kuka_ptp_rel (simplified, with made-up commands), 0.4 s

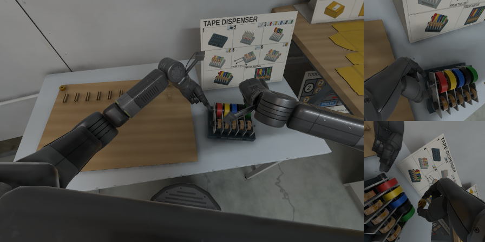R joints 64 51 -82 127 15 -78 54, 467 -180 150, 31 -28 -91, 91 36 20, 11, tips 15 28 124, 15 63 125, 6 45 63, -10 43 56, -22 42 51. L joints 45 14 -47 79 58 -75 71, 485 -45 75, -44 -69 -57, -76 -4 64, 22, tips 15 -21 124, 15 -73 126, 6 -43 74, -10 -40 66, -21 -39 60. Torso joints 298. Base. Head 7 58. Camera 78 7 622, 50 7 -87, 12 -99 -1

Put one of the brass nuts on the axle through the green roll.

R: PTP_REL {A1 -10.20, A2 11.48, A3 4.90, A4 -5.37, A5 -4.69, A6 17.69, A7 18.06}
R: GRIP(0.0)
L: PTP_REL {A1 0.05, A2 0.00, A3 0.05, A4 -0.13, A5 0.09, A6 0.00, A7 -0.12}
L: GRIP(21.8)
